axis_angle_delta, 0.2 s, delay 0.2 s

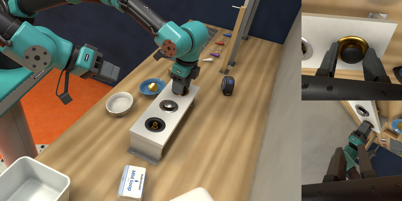R 616 -157 225, 80 37 -47, -60 45 -66, 24. L 799 34 99, 0 0 -100, 32 95 0, 46. Camera 827 -682 612, -14 75 -64, 97 25 8

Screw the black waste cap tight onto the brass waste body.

left position: 0.0 0.0 0.0; rotation: 0.00 0.00 1.00 49.0
